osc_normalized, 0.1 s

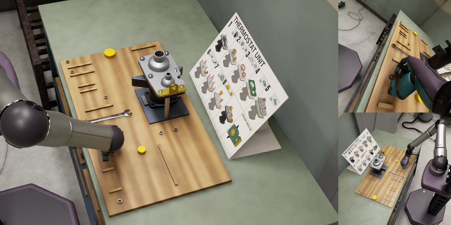R 366 -104 823, 0 0 -100, 17 99 0, 14, tips 18 26 106, 17 68 108, 6 44 74, -10 40 66, -22 39 59. Base. Camera 175 -1045 2104, 26 61 -75, 94 -35 5

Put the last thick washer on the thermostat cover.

[-0.001, 0.001, -0.016, 0.000, 0.000, 0.000, 0.70, 0.000, 0.000, 0.000, 0.000, 0.000, 0.000, 0.000, 0.000, 0.000, 0.000, 0.000, 0.000, 0.000, 0.000, 0.000, 0.000, 0.000, 0.000]
